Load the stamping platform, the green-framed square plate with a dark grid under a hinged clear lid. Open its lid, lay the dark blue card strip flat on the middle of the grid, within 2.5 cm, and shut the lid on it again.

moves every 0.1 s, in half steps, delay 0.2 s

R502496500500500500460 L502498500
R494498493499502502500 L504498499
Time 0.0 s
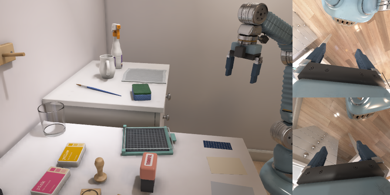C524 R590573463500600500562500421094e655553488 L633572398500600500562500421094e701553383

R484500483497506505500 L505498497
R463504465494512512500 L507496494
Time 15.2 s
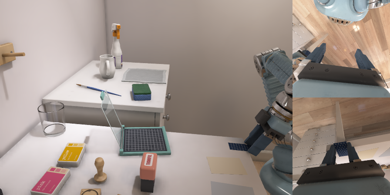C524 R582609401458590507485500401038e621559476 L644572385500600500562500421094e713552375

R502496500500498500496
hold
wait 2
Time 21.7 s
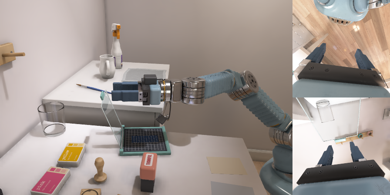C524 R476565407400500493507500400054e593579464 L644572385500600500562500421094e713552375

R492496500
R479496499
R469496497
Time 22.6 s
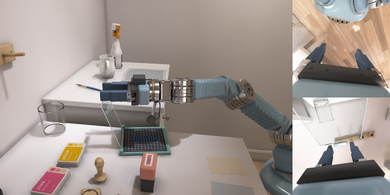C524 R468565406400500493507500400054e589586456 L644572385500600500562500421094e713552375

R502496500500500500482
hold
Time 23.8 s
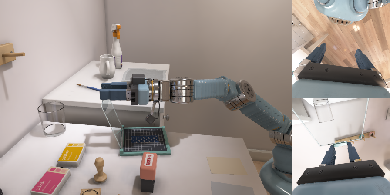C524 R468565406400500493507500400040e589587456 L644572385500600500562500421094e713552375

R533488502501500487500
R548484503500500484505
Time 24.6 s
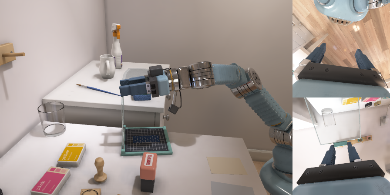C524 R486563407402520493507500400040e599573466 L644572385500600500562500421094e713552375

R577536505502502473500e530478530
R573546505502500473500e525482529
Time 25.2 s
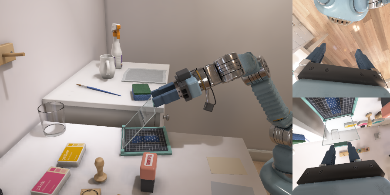C524 R509575409411545494507500400040e609566475 L644572385500600500562500421094e713552375

R535566502501500477500
R525562502501500477500
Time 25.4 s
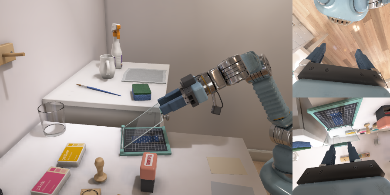C524 R514582409415553494507500400040e611565476 L644572385500600500562500421094e713552375

R519558502501500479500
R513548501500500484500
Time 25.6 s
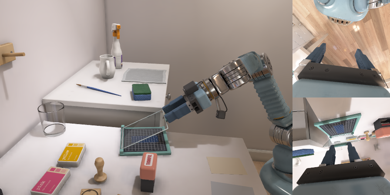C524 R516587409418557494507500400040e611565477 L644572385500600500562500421094e713552375

R508538500499500488500
R506528501500500492500
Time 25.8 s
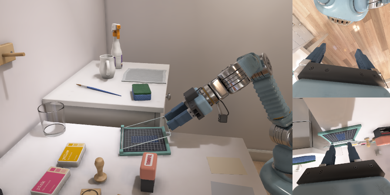C524 R518593409423563495507500400040e610565477 L644572385500600500562500421094e713552375

R504520499501500494500
R502514500501500494500
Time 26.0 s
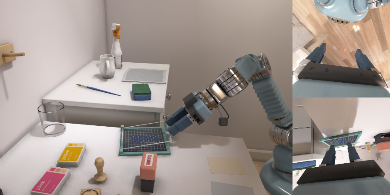C524 R519598410426567495507500400040e610566477 L644572385500600500562500421094e713552375

R502508500
R502506500500500498500
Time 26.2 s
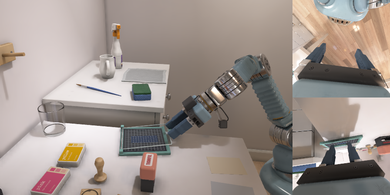C524 R520601410428569495507500400040e609566477 L644572385500600500562500421094e713552375

R502504500500500498500
R502504500
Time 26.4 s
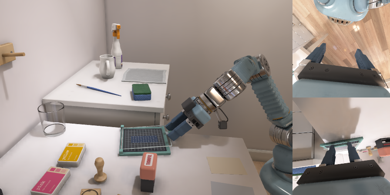C524 R520602410428570495507500400040e609566477 L644572385500600500562500421094e713552375

R502502500500500498500
R502500500500500498500
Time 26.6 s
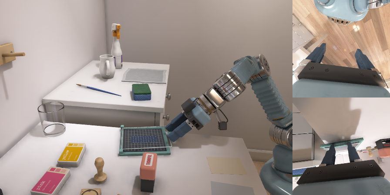C524 R520603409429570495507500400040e608566477 L644572385500600500562500421094e713552375

hold
hold
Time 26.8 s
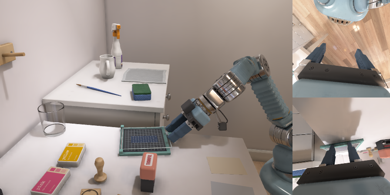C524 R520603409429571495507500400040e608567477 L644572385500600500562500421094e713552375

hold
R502498500500500500514
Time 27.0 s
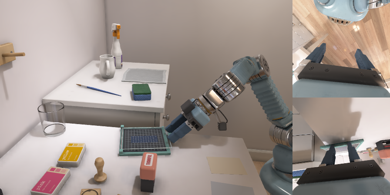C524 R520603409430571495507500400040e608567477 L644572385500600500562500421094e713552375

hold
hold
hold
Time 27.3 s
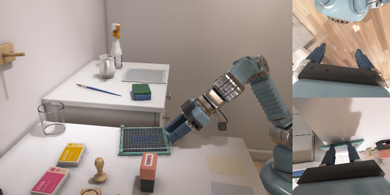C524 R520603409430571495507500400048e608567477 L644572385500600500562500421094e713552375

hold
R504490501e497502503
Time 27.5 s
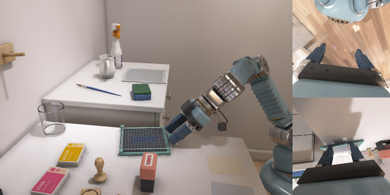C524 R520604409430571495507500400054e608567477 L644572385500600500562500421094e713552375

R511480502500500500526e501500504
R525462502e514492505
R540446503e524484505
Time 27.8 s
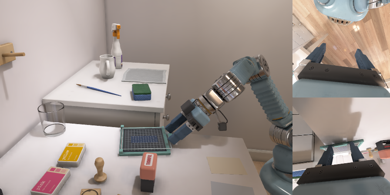C524 R520603409430571495507500400055e608567477 L644572385500600500562500421094e713552375

R550434503
R554430504
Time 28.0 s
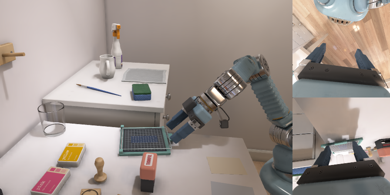C524 R523599410430571495507500400080e611565478 L644572385500600500562500421094e713552375

R552432504
R548440505
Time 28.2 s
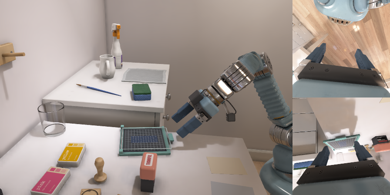C524 R528592410430571495507500400080e614563479 L644572385500600500562500421094e713552375

R535456502
R523472501
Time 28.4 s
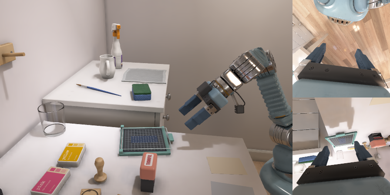C524 R533586410430571495507500400080e618561479 L644572385500600500562500421094e713552375

R511486502
hold
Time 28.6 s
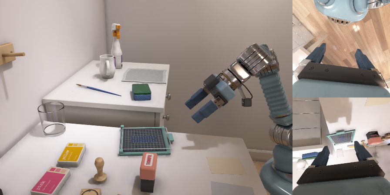C524 R536582411430571495507500400080e619560479 L644572385500600500562500421094e713552375

hold
hold
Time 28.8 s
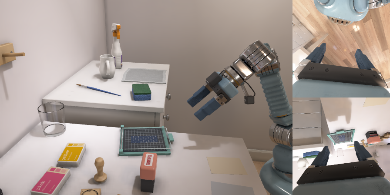C524 R537581411430571495507500400080e619560479 L644572385500600500562500421094e713552375

hold
hold
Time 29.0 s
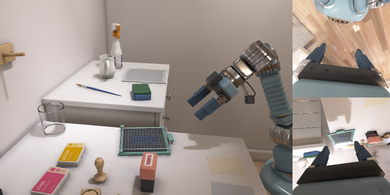C524 R537581411430571495507500400080e619560479 L644572385500600500562500421094e713552375

hold
hold
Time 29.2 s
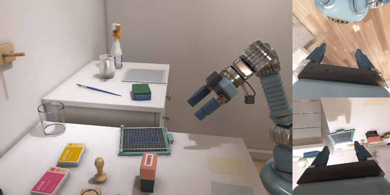C524 R537581411430571495507500400080e619560479 L644572385500600500562500421094e713552375

hold
hold
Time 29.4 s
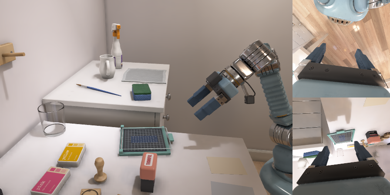C524 R537581411430571495507500400080e619560479 L644572385500600500562500421094e713552375

hold
hold
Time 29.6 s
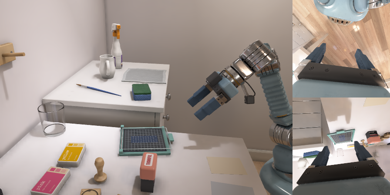C524 R537581411430571495507500400080e619560479 L644572385500600500562500421094e713552375

done
